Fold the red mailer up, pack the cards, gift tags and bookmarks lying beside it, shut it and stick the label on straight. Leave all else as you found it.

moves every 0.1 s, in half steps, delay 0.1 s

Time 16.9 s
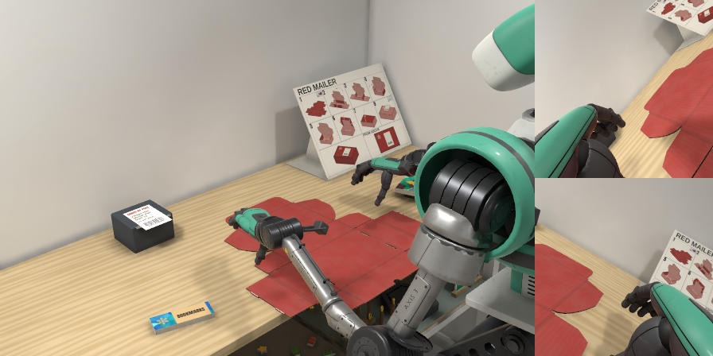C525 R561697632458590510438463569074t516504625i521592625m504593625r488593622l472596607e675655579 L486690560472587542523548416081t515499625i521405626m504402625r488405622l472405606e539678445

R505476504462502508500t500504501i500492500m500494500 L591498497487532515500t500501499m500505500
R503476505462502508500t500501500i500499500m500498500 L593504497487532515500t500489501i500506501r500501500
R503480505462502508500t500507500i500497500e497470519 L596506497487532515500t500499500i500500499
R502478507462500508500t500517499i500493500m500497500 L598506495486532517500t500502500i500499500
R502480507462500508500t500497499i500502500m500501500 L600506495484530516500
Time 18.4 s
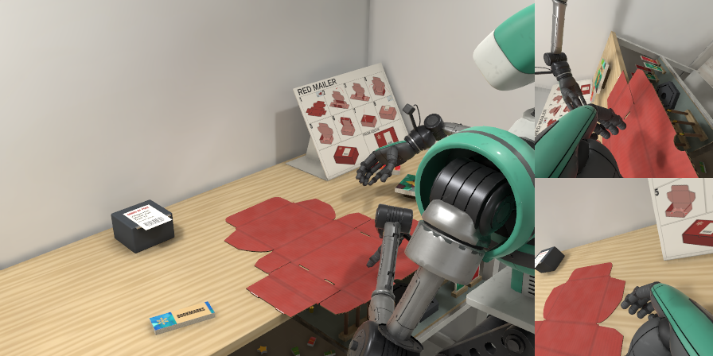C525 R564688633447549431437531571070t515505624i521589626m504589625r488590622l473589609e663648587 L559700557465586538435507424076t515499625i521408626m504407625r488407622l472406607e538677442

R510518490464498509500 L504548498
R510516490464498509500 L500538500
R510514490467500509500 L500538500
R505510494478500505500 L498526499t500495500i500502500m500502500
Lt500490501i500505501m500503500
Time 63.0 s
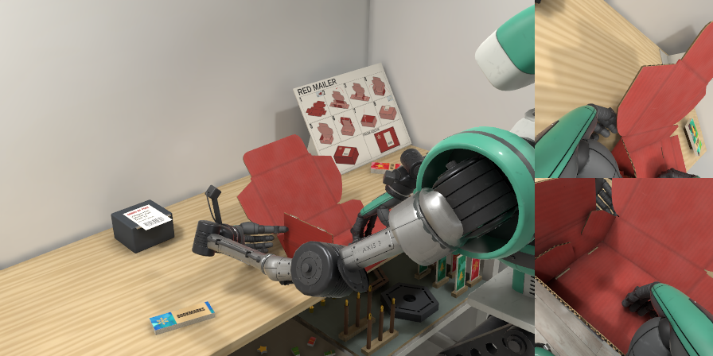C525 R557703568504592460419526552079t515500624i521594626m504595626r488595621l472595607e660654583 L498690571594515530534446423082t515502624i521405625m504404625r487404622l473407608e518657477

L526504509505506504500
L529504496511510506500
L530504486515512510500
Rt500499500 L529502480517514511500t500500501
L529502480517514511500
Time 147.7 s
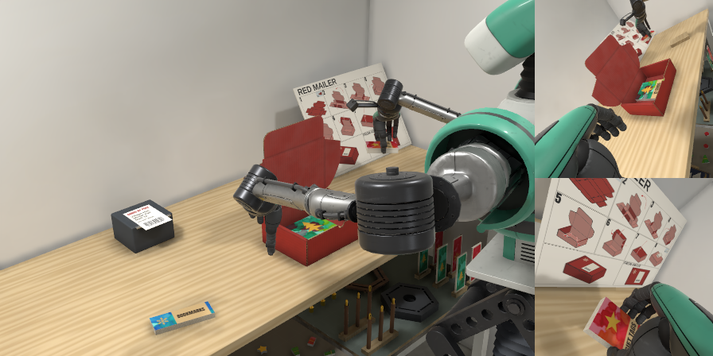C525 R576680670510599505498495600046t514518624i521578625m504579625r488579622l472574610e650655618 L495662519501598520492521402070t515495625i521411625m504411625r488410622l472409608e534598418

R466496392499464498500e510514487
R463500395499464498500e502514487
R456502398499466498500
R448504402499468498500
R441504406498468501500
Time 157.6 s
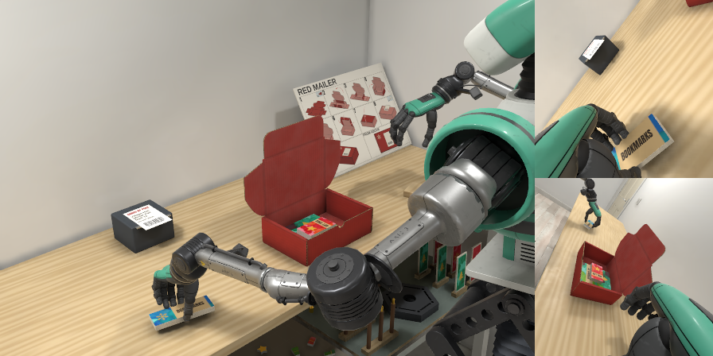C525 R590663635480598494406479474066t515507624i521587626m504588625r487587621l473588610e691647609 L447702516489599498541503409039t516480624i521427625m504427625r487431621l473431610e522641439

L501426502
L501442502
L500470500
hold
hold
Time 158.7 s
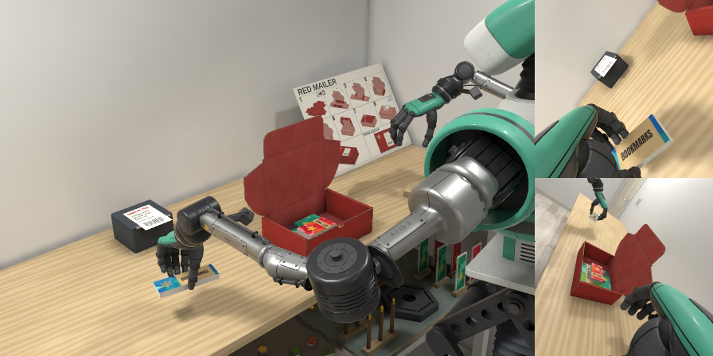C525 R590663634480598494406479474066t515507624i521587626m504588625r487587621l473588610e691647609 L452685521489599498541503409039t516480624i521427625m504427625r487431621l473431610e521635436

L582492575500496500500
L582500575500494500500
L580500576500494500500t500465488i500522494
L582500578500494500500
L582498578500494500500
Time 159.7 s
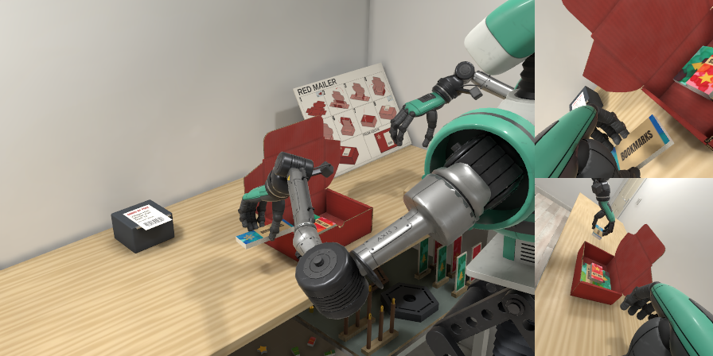C525 R590663635480598494406479474066t515506624i521587626m504588625r487587621l473588610e691647609 L494682560489599496552502415039t515480624i521427626m504426625r488430622l473431610e519648455

L580492576500490500500
L582492575500490500500
L580494576500490500500
L577498579500490500500e522514597
L570504585502490499500e526508599
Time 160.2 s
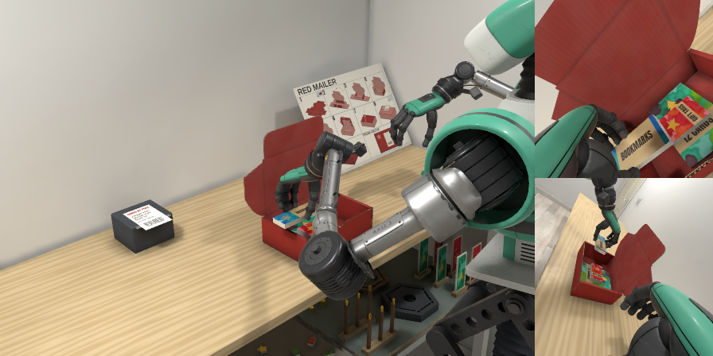C525 R590663635480598494406479474066t515506624i521587626m504588625r487587621l473588610e691647609 L515680580490599495560502420039t515480624i521427626m504426625r488430622l473431610e522656479

L556512591503490500500e533504598
L539516574501492502500t502465489i499521494r501505499e531500576
L520508538
hold
L499500496502500499500
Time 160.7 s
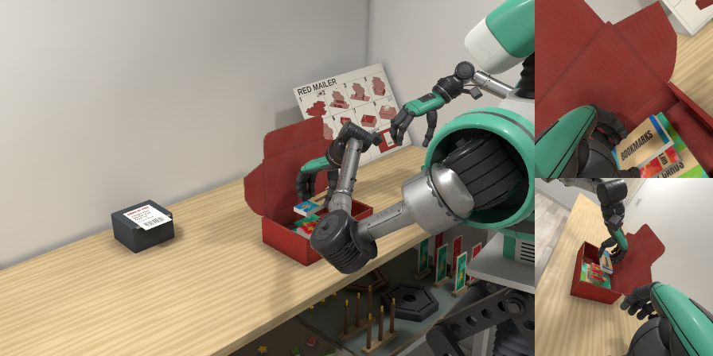C525 R590663635480598494406479474066t515506624i521587626m504588625r487587621l473588610e691647609 L525683597490599495565503424039t515480624i521427625m504426625r488430622l473431610e528657499

hold
L500514500
L500538503
L500558500
L499562498
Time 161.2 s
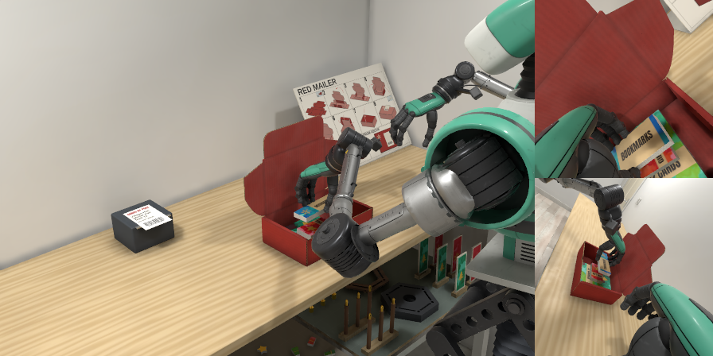C525 R590663635480598494406479474066t515507624i521587626m504588625r487587621l473588610e691647609 L525688597490599495565503424039t515481624i521427625m504426625r488430622l473431610e529658498

L502554499
L502542499
L502526499t501482496i499511498m500506498r500502499
Lt500499500i500501500m500501500r500501500
Lt500501500i500499500m500499500r500499500l500499500
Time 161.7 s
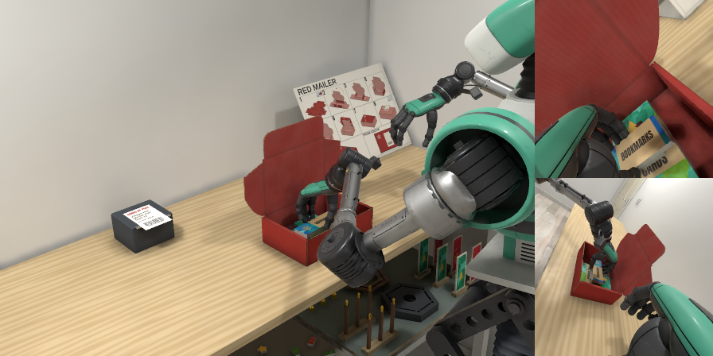C525 R590663635479598494406479474066t515507624i521587626m504588625r487587621l473588610e691647609 L525698597490599496565503424040t515481624i521427626m504426625r488430621l473431610e531662496

L499504498t500501500i500498500m500498500r500497501l500498500
Lt500501500i500498500m500497500r500496501l500497500
Lt500502500i500497500m500497500r500495501l500496500
Lt500508500i500493500m500492500r500490501l500487500
Lt500508500i500492500m500492500r500489500l500489500
Lt500505500m500495500r500488499
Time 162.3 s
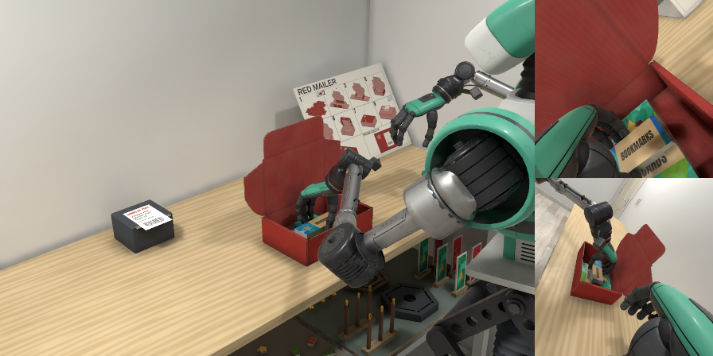C525 R590663635480598494406479474066t515506624i521587626m504588625r487587621l473588610e691647609 L525699597490599495565503424049t515486625i521422626m504421626r488425622l473424610e531662496

Li500498500r500494500l500495499
Lt500499500r500499500
hold
hold
hold
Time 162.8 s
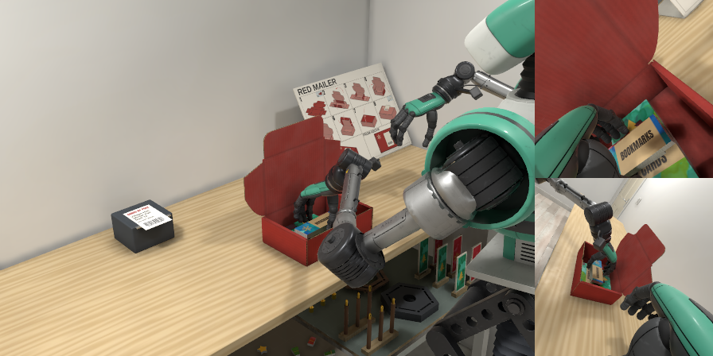C525 R590663635480598494406479474066t515507624i521587626m504588625r487587621l473588610e691647609 L525699597490599495565503424059t515490625i521416626m504416626r488416622l473414609e531662496

L500492500
L500478500
L500460500
L501440502
L501428502e483476514
L500424500
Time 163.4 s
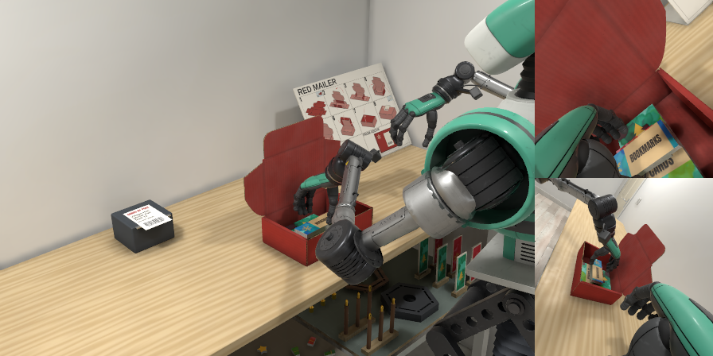C525 R590663635480598494406479474066t515507624i521587626m504588625r487587621l473588610e691647609 L525692597490599495565503424059t515490625i521417626m504416626r488416622l473414609e530660497

L499442498
L500470500
hold
hold
hold
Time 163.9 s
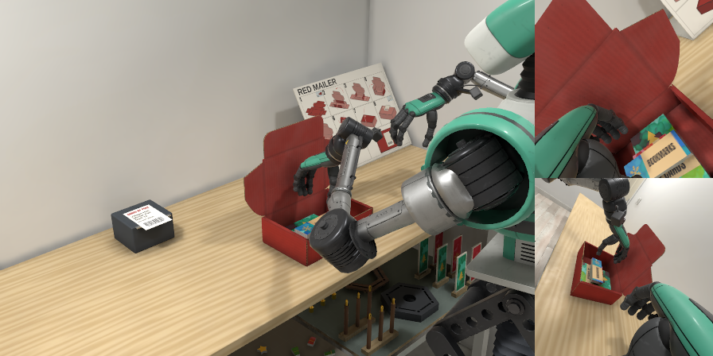C525 R590663635480598494406479474066t515506624i521587626m504588625r487587621l473588610e691647609 L525680597490599495565503424059t515490625i521417626m504416626r488416622l473413609e528656500

hold
L497464487496512493500t500503500i500497500m500497500r500497500l500497500
L491430471493526485500t500506500i500494500m500494500r500494500
L483426446496532483500
L478446424499532483500l500499500
L476462407501534486500l500498499
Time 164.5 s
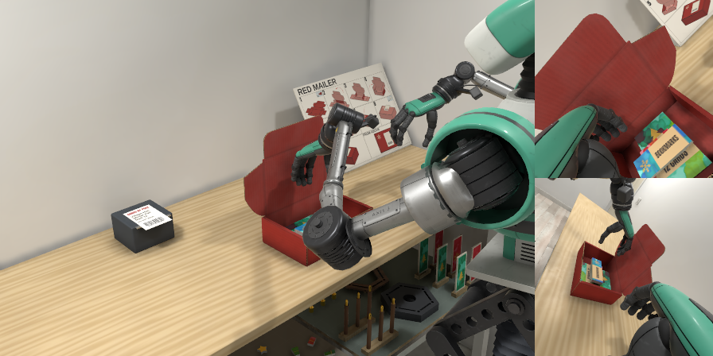C525 R590663635479598494406479474066t515506624i521587626m504588625r487587621l473588610e691647609 L524670592497600493554496416068t515495625i521412626m504411626r488411622l473410609e524653496

L477468402505534488500
L477478399508534491500
L476484397510534494500
L477490396513532497500l499497499
L476494394517532499500
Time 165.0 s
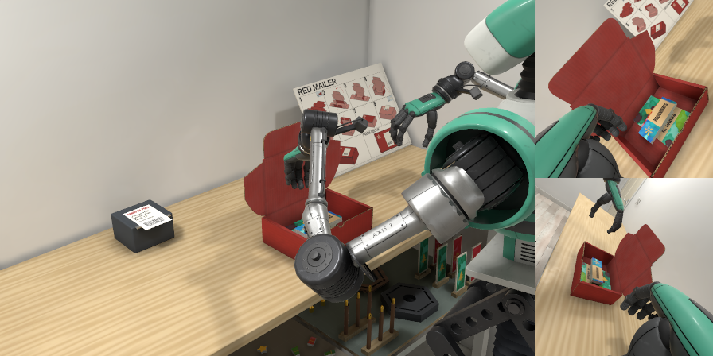C525 R590663635479598494406479474066t515507624i521587626m504588625r487587621l473588610e691647609 L518662567505600499526498403070t515496625i521411626m504410626r488410622l474412609e519653469

L473498397520532502500
L469500398520530504500
L463504403519528507500
L459506414519526510500
L470504446512516505500
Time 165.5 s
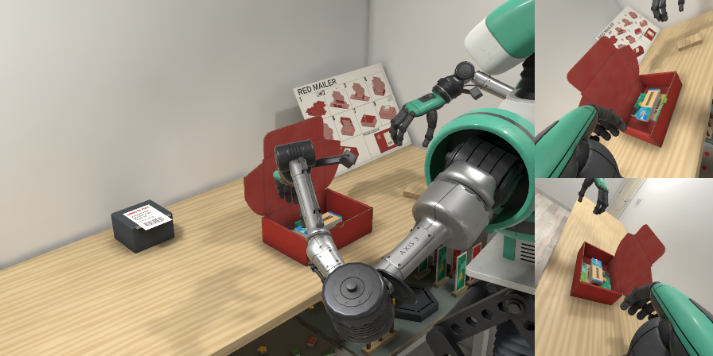C525 R590663634479598494406479474066t515507624i521587626m504588625r487587621l473588610e691647609 L511662541503599515500515401070t515496625i521411626m504410626r488410622l473411609e528644433

L488502479504506502500
hold
hold
hold
L500500497
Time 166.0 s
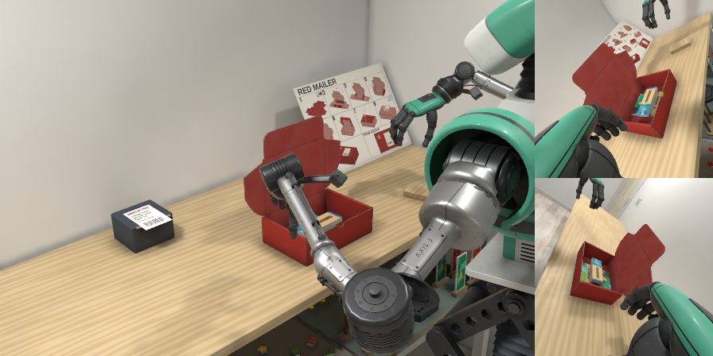C525 R590663635480598494406479474066t515507624i521587626m504588625r487587621l473588610e691647609 L507663535501598521492521403070t515496625i521411626m504410626r488410622l473411609e533642427

B500503496
B500510482
B501521464
B502530449
R495496494501500499500 B502535439
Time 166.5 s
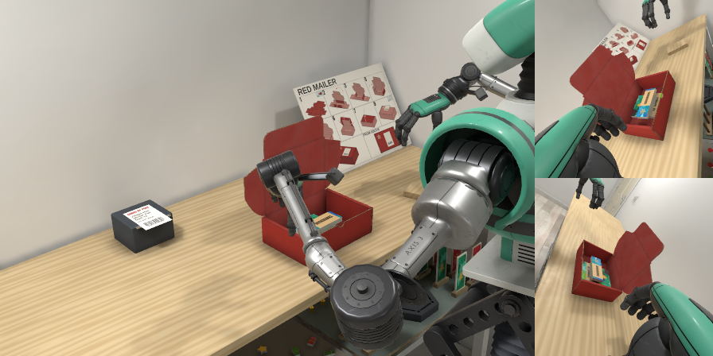C525 R594663634479598495405478479066t515506624i521587626m504588625r487587621l473588610e693647602 L506662538502598520487520403070t515496625i521411626m504410626r488410622l473411609e526642428

B502537436
B502535440
B502528451
B501518466
B500509485
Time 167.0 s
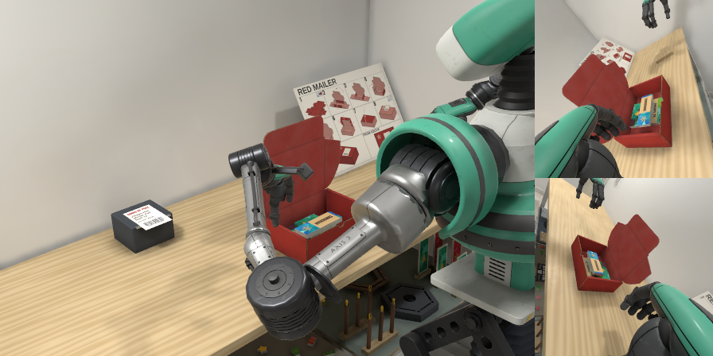C525 R606662623479598500402479499066t515506624i521587626m504588625r487587621l473588610e698647573 L500663548507598520468521408070t515496625i521411626m504410626r488410622l473411609e498642437

hold
hold
hold
hold
R496498499497502501500t500501500r500499500l500502499 L497500498499498497500i500499500l499499500
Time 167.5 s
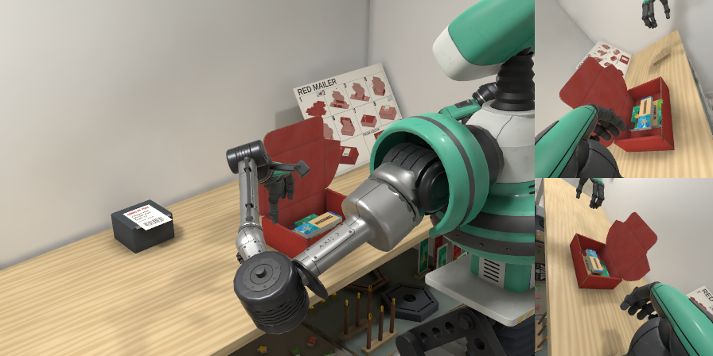C525 R609663623479598500402479501066t515506624i521587626m504588625r487587621l473588610e698647570 L500662550507598519465520409070t515496625i521411626m504410626r488410622l473411609e494642439

R492496502489506505500t500506500i500495500m500494500r500494500l500497500 L497492498502492487500t500494500i500505500m500506500r500506500l499504500
R488492507479512510500t500512500i500489500m500488500r500488500l500491500 L494484498504486476500t500489500i500510500m500512500r500511500l500510500
R483490508473516511500t499512500i500489500m500488500r500488500 L492480497504482469500t500489500i500510500m500512500r500512500l500510500
R480490508472516513500t499511500i500488500m500488500r500489500 L489480495505480467500t500489500i500511500m500512500r500512500l500510499
R477492509473516511500t500503500i500498500m500499500r500495500l499495499 L487484498505480467500t500490500i500511500m500506500r500505500l500503500
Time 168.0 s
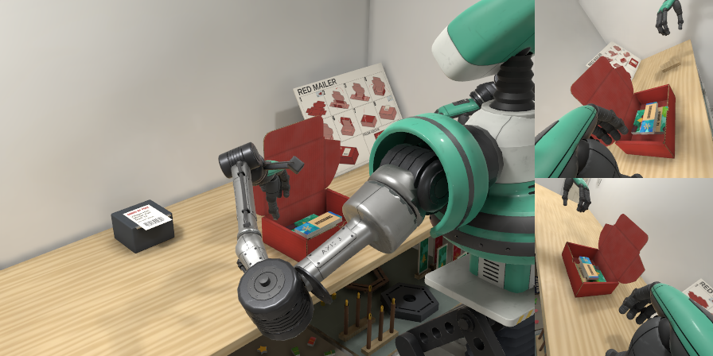C525 R606661623474596490404475512046t515516624i521578626m504577626r488577622l473579610e696647571 L499660549519596522477527407052t515487625i521419626m504421626r488420622l473420609e497644438

R477494509473516511500t501515497i499492498m500496499r500497500l500494499 L484488502503482466500i500506500m500506500r500505500l500504500
R478494512473518511500t500501500i500498500m500498500l500499500 L481492504502482468500t500497500i500504500r500504500l500503500
R476496511472518513500t500505499i500495499m500497499l500498500 L480494506502482468500i500503499
R472496513473516511500t501513497i500490499m500494499 L480496506503482466500t500493498i500506499m500503499
R470498513472516510500t500498501i500501500m500499500 L478498507503482466500t500499500i500501500m500501500
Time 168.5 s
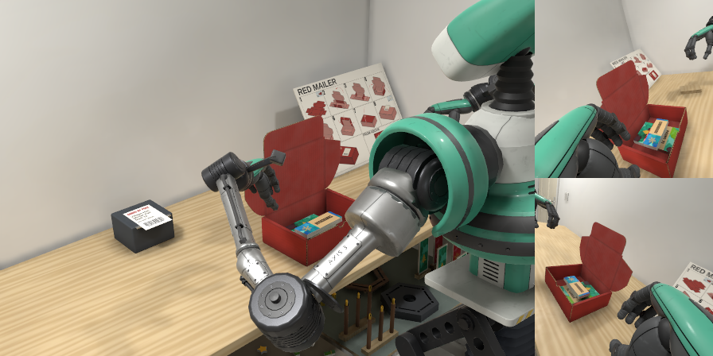C525 R599659625461588472410471533030t515525624i521570625m504571625r488571621l472575609e693649574 L496657550542585531502533406034t515478625i521429626m504429626r488429622l473427609e501650437

R466500516472518510500 L477500509502482468500
R462504518472518510500 L477500509502482468500m500499500
R457506522473518508500 L476502511501484465500
R451510527474520507500 L474506514501484465500i500499500
R441514531474520507500 L470508521499484466500
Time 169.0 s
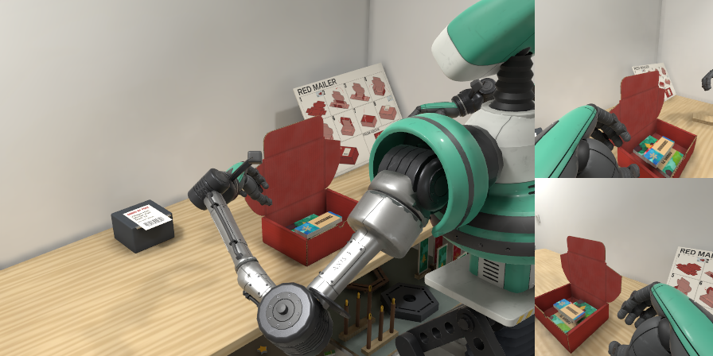C525 R589659629450575457419475552031t515524625i521570625m504570625r488571621l472573609e687652578 L491656552560569541526531409032t515477625i521430626m504430625r488429622l473427609e503655439

R435518534475520510500 L465512525498482467500
R431520536475520510500 L462516532496480469500
R428522536475520510500 L461520541495478471500
R429520535475520510500 L461522548494476472500e490502527
R433520533475520512500 L463526550495472475500
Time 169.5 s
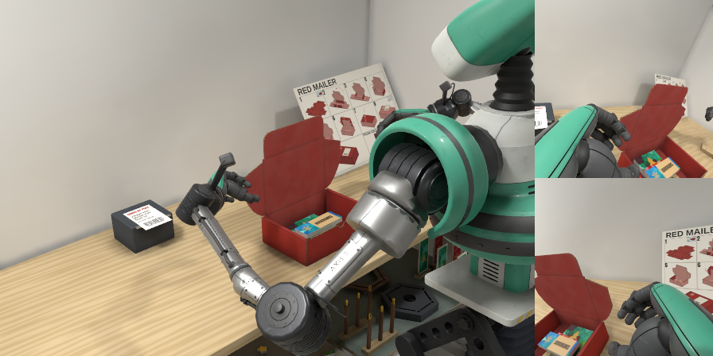C525 R571663637437560450430485570031t515524625i521571625m504570625r488571621l472573609e674657583 L482659560571550550548518414032t515477625i521430626m504430625r488429622l473427609e503658445

R437516530477520513500 L466526547497468479500
R441514528477520513500 L472526546498466482500
R445512526475520512500 L475524546498466482500
R451512523477518513500 L478520541499468483500
R470506513485512509500 L486512524500478488500
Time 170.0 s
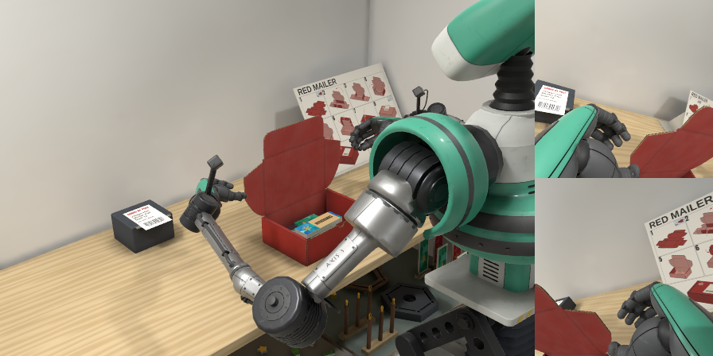C525 R554667644424541450444496583032t515524625i521571625m504570625r488571621l472573609e659661585 L473665573564537567571503430032t515477625i521430626m504430625r488429622l473427609e502660451

hold
hold
hold
R500500500
hold
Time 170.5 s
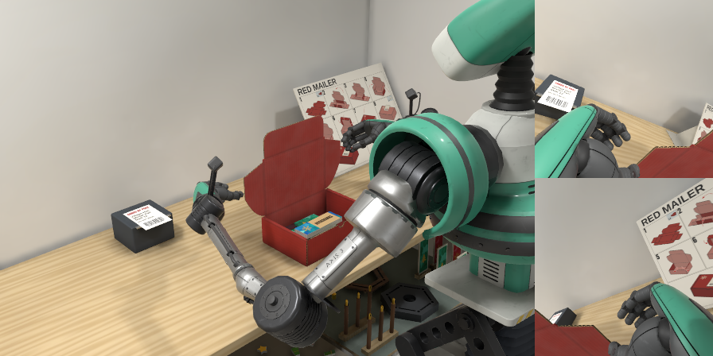C525 R550667646420534452448500586032t515524625i521571625m504570625r488571621l472573609e656663585 L471667577559534573578500437032t515477625i521430626m504430625r488429622l473427609e502660452

hold
L501500503
hold
hold
hold
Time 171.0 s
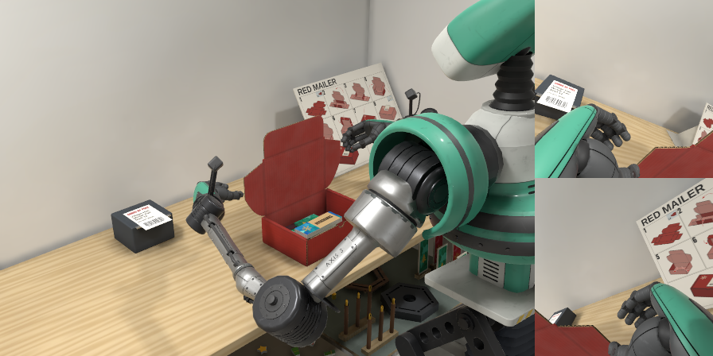C525 R550667646420534452449500586032t515524625i521571625m504570625r488571621l472573609e656663585 L471667577559534573578500437032t515477625i521430626m504430625r488429622l473427609e502660452

R481500485500498500500t500504500i500496500m500496500r500496500l500496500 L517500514t500498500i500502500m500501500r499504500l500504500
R462500470500496500500 L536500529t500491498i500505499m500502499
R450500463500496500500t500502499i500501500m499500500 L547500538t500497500i500503500m500502500r500502500l500502500
R453500466500496500500t500507499i500498500m500499500 L541498536t500495499i500503499m500501500r500501500l500501500
R471500479t500501500 L526498522t501488497i500506499m500503500
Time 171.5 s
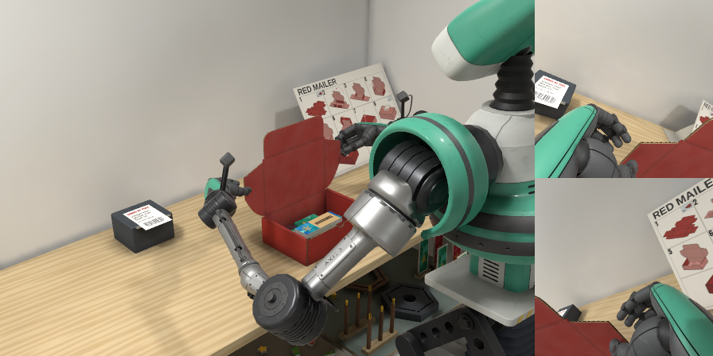C525 R543668640421535450446500584026t515527624i521569625m504568625r488567621l472569609e653663584 L478667583559534573578500437025t515472624i521433625m504431625r487433622l473431609e502661454

Rt500499500 Lt500501500i500499500m500499500
Ri500499500 L503500499t500495499i500503500m500502500
Rt500502500i500498500m500498500r500498500l500497500 Lt499505502i500500501r500503500l500503500
Rt500504500i500496500m500495500r500495500l500495500 Lt500500501i500503500m500504500r500506500l500505500
R500500500i500496500l500494500 Lt500500501i500503500m500504500
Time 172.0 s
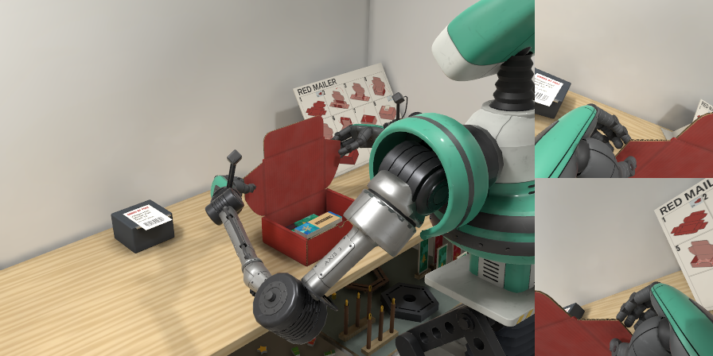C525 R540668638421534449446500584021t515529624i521565625m504565625r488566621l472568609e652664584 L481667585559534573578500437018t515468624i521437625m504434625r487435622l473432609e502661456

Rt500504500i500496500m500495500r500495500l500494500 Lt500497500i500504500m500504500r500506500l500505500
Rt500503500i500496500m500495500r500495500l500494500 Lt500497500i500504500m500504500r500506500l500505500
Rt500503500i500496500m500495500r500495500l500494500 Lt500497500i500504500m500504500r500506500l500505500
Rt500504500i500495500m500495500r500495500l500494500 Lt500497500i500504500m500504500r500506500l500505500
Rt500504500i500495500m500495500r500495500l500494500 Lt500497500i500504500m500504500r500501499l500505500
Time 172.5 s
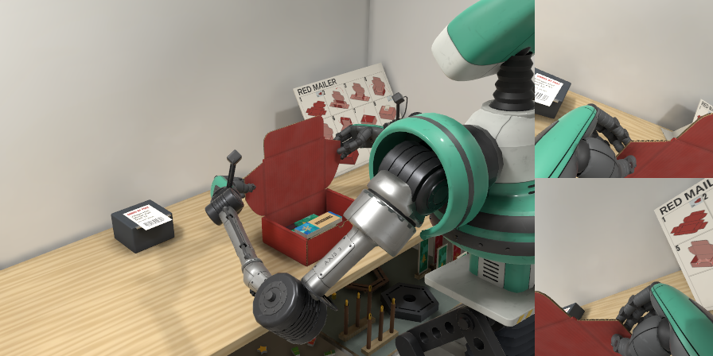C525 R540668638421534449446500584009t515534624i521559625m504557625r488558622l472558610e652664584 L481667585559534573578500437009t515465624i521442625m504440625r487444622l473440609e502661456

Rt500504500i500495500m500495500r500495500 Lt500497500i500504500m500504500l500505500
Rt499500500i500495500m500495500r500495500 Lt500497500i500505500m500504500l500505500
Rt500501500i500499500m499500500r500494500l501497500 Lt500496500i500505500m500504500l500503500
Rt501515495i499494497m500498498r500498499 Li500501500m500505500
Rt503529488i499488494m500494496r501495498 Lt499500500i500501499m499500500l500501500
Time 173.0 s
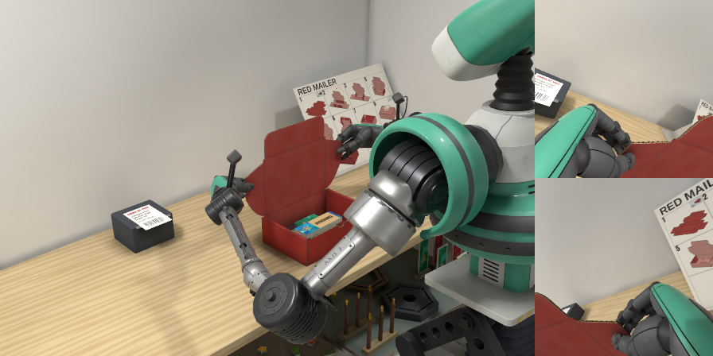C525 R540668638421534449446500584002t515535625i521553625m504552625r487552622l472552610e652664584 L481667585559534573578500437001t515462624i521447626m504445625r487444621l473447609e502661456

Rt505537481i499484492m501491495r501493497 Lt501487495i499509496m500503498r501501500l500503500
Rt505534482i499484492r501493497 Lt503473487i498516493m500506496r501502499
Ri499482491m501490495l500499500 Lt505465481i498522490m501509495r501504499
R500500500500500500500r502493497 Lm501509495
Rm500490495 Li500523489m501510495
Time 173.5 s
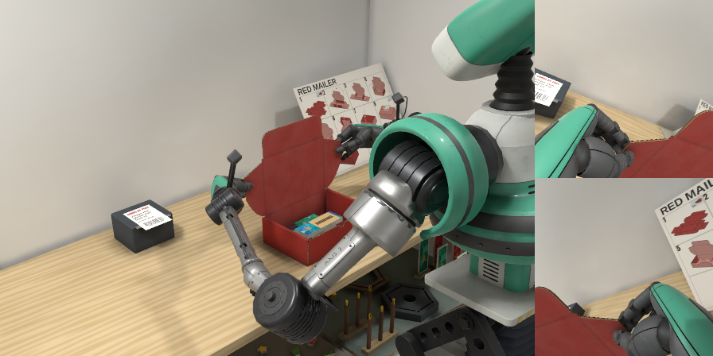C525 R540668638421535449446500584000t515540624i520552624m505552625r487552622l473550610e652664584 L481667585559534573578500437000t515458623i520447626m504446625r488446621l473450609e502661456

R500498500t504533482r501494497
Lr500503499
Le495494497
Le481478492
L500500500e470464487
Le467456488
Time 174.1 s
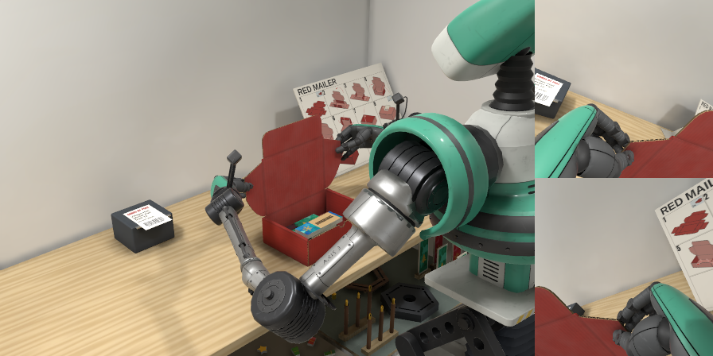C525 R540668638421534449446500584000t516540624i522551624m504552625r487551622l473550610e651664584 L481667585559534573578500437000t515458623i520447626m504446625r488446621l473450609e500660455

Le469456489
R503500495500508500500 L503502495497492501500
R509500487500516500500e537504488 L511502491499484502500e488470475
R512500482498522499500 L519502486500480500500e506492473
R513500477498528499500 L529502485501476498500t504468483e536540478
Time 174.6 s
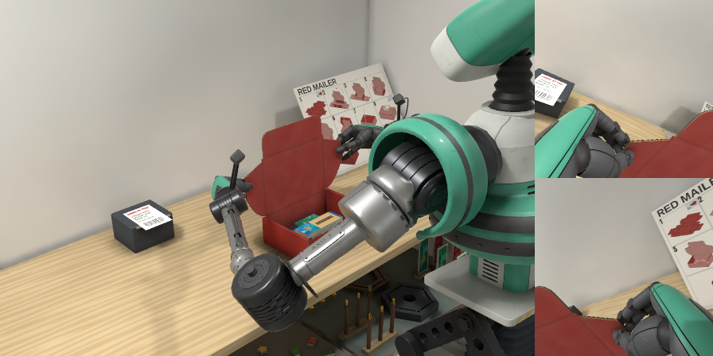C525 R541668637419535453450499587000t516540624i522551624m504552625r487551622l473550610e655665583 L481667585555535576581500441000t516458623i520447626m504446625r488447621l473450609e494650451

R513502470500534500500 L533502486501468498500e578590487
R510502459499536502500 L534504484500462500500e611618499
R505504453499538502500 L539506485500460500500
R502508449499540502500 L545510486501460498500
R499510447497540501500t503533482r501496498 L548512489501460498500
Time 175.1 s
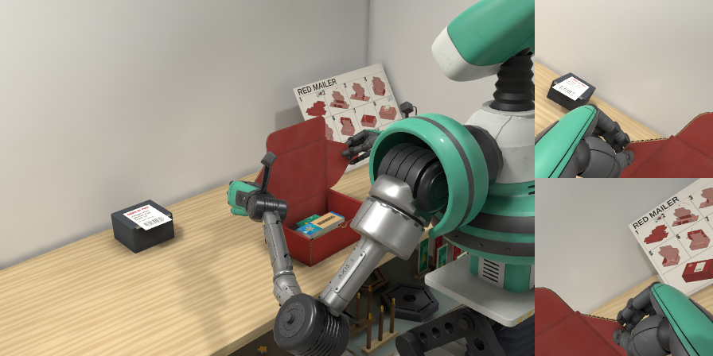C525 R544668631408535480478499598000t516540624i522552624m504551624r487551621l473550610e663672571 L488667580532535588594501466000t515458623i520447626m504446625r488447621l473450609e513669448

R496514447497540501500e436556372 L549516494499460497500
R493516450498540499500e439538381 L550518497499460497500e642544543
R486520448498540499500r500499500e444522392 L551522502498462499500e625526539
R480524446498538499500e445512402 L551524510498462499500e608514543
R480528446497532498500e458504418 L547528509498468499500e580504531
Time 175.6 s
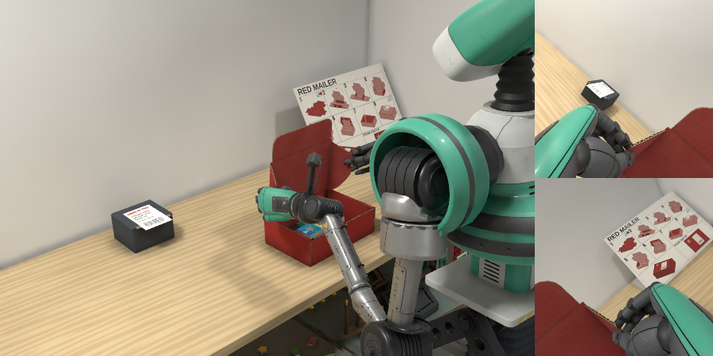C525 R546669620407534514515499599000t516539624i522552625m504552625r488549620l473550610e650684541 L499668578500533594600501500000t516459624i520447626m504447624r488448620l473450609e549684457

R483536450496522499500t504534481i497481491r501497499e480498439 L541534503499478497500t503467482i499522489m501508496r500501500e543498507
R491544456496512499500e510498463 L534544496498490496500e511496483
R498554460e535498487 L527554489498498496500e487494465
R502564468498494499500e549498501 L522562485499502497500e475494457
R501568477499492502500e549496506 L515566488503504499500e470492459
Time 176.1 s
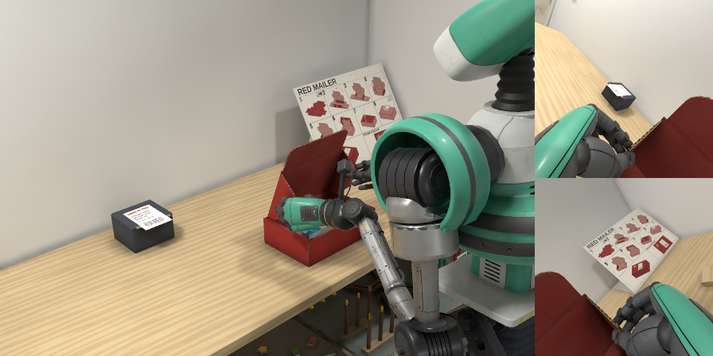C525 R547676610412533535536499593000t517541623i524556626m504555626r489547620l473550610e648684525 L507675575481533593598501520000t516460624i521444626m505445625r488450620l473450609e559683457

R499558483498496503500e534498506 L510554492504504498500t501483493i500513495m500506497e469492467
R498534489498502503500e514498504 L507530497t501500500i500501500m500501500e469494482
R496518495497506501500l497499499e499500502 L502514501t501502501i499500500m500499500r500499500l498499500e475498491
R495514497497508501500t505532482l492499500e493502500 L499508502t501502500i499499500m500498500r500498500l497499500
R495512497497508501500e493502500 L498504499t501502500i499499499m500497500r500497500l497498500
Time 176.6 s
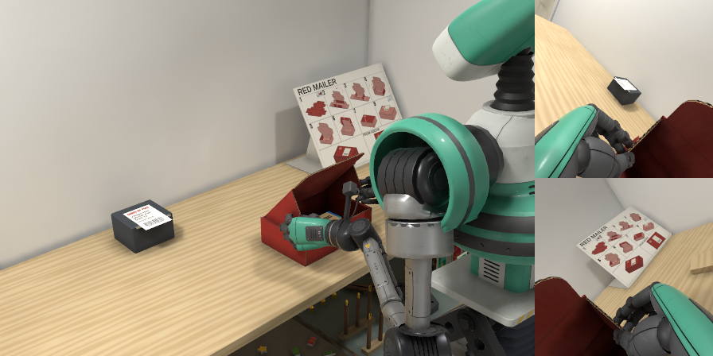C525 R549684608412528538540499592000t516541623i524556626m504555627r489547620l478550609e653684524 L509684573481530593598500519003t515461624i521442627m505444626r488450620l478449609e553682450

R495512497497510501500t506532482l490499500e493500503 Lt500502500i500499499m500497500r500496500l496497501
R497512498497508501500t506533482i495479490l489500500e494500501 L498498489t500508500i500492499m500492500r500491501l494486501
L500494471t499510500i500490498m500491499r500487501l494483501
Rt506533482i496480491l488499501 L496488462501508503500t499504500i501497499m500497500r500493501l495487500
L486484467501522506500t499506500i500497499m499495500r500492501l499492499
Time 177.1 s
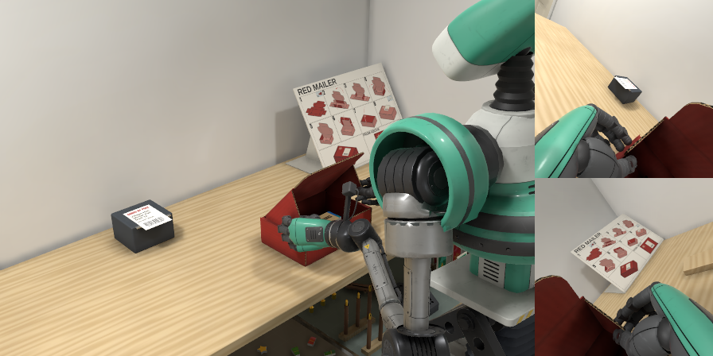C525 R549684608415527545546498589000t516541623i523555626m504554626r489547620l477551609e652684525 L510683570483531593598499518018t516468624i520434626m505436625r488440621l474438610e553681447

Rt507533482l486500501 L477482473502532508500t500510500i500494500m499491500r499490501l500490500
Ri501480491l484501500 L473480475502536508500t500515500i500488500m500485500r500489501l500488500
L474472478502536508500t500518500i500484500m500484500r500484500l500484500e406440443
Rl482501500 L475462484503536509500i500488500m500488500r500487500l501490500e402434452
L478452490502536511500t500508500i500493500r500490500
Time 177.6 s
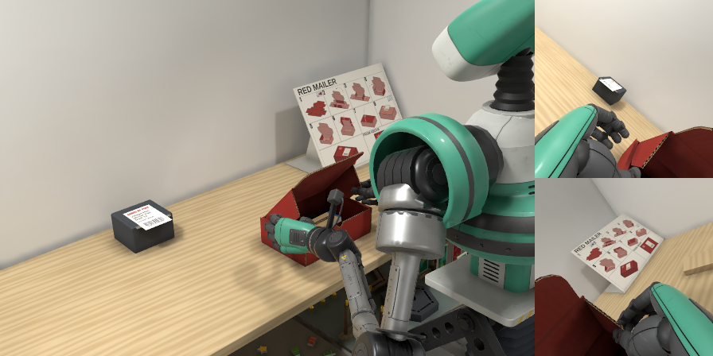C525 R549684608415527545546498589000t517541623i519554626m504554626r489547620l477552609e652684525 L506678562506529595600506492047t515484624i521422625m504421625r488424622l472420609e535670431

L478444493502536511500l500498500
Rl481501501 L479432498501534513500l500498500
Rl480502501 L481424504500534514500
L490416519499532516500l500499500e406398512
Rl478502500 L502414537499530516500e403394534
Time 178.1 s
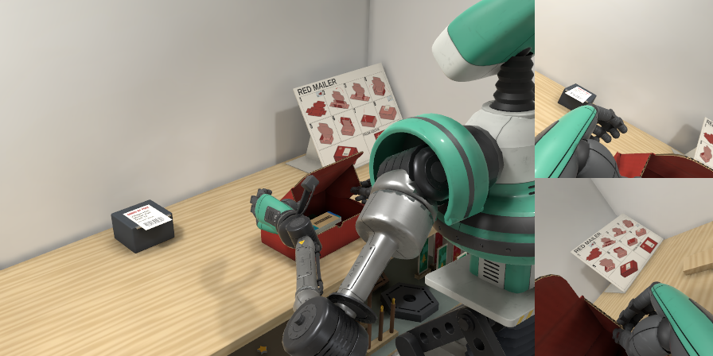C525 R549684608415527545547499589000t517541623i519555626m504554626r489547620l476553609e652684525 L501662560532530590591517462062t515492624i521415625m504414625r488414622l473412609e511649424

L512426547497524515500e416406548
Rl477502500 L516450544494514513500e439432549
Rt503532482l502493498 L515468539493508510500e460458543
L515474536495506508500e474484540
L515476536493506507500e481504540
